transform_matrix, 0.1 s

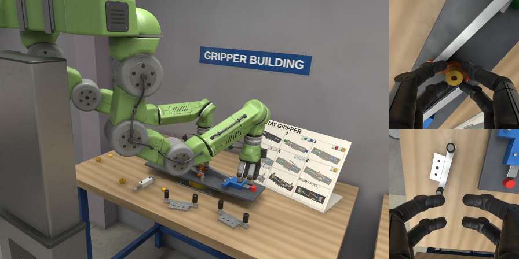R 429 -400 1010, 0 1 -100, 99 14 0, 22, tips 19 -19 131, 18 19 130, -18 19 130, -18 -20 130. L 564 -126 945, 0 0 -100, 85 53 0, 19, tips 18 17 147, 18 -18 147, -18 -17 147, -18 17 147. Base. Camera -524 -773 1534, 80 51 -32, 55 -84 4
right matrix: -0.140 0.990 -0.003 0.429 0.990 0.140 0.006 -0.400 0.006 -0.002 -1.000 1.010; gripper: 0.022; thumb: 0.019 -0.019 0.131; index: 0.018 0.019 0.130; middle: -0.018 0.019 0.130; ring: -0.018 -0.020 0.130
left matrix: -0.526 0.850 -0.001 0.564 0.850 0.526 0.000 -0.126 0.000 -0.001 -1.000 0.945; gripper: 0.019; thumb: 0.018 0.017 0.147; index: 0.018 -0.018 0.147; middle: -0.018 -0.017 0.147; ring: -0.018 0.017 0.147
base: 0.000 0.000 0.000

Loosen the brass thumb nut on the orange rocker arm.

right index: 0.018 0.019 0.131
left matrix: -0.526 0.850 -0.001 0.564 0.850 0.526 0.000 -0.126 0.001 -0.001 -1.000 0.946; gripper: 0.018; index: 0.018 -0.017 0.147; ring: -0.018 0.016 0.147
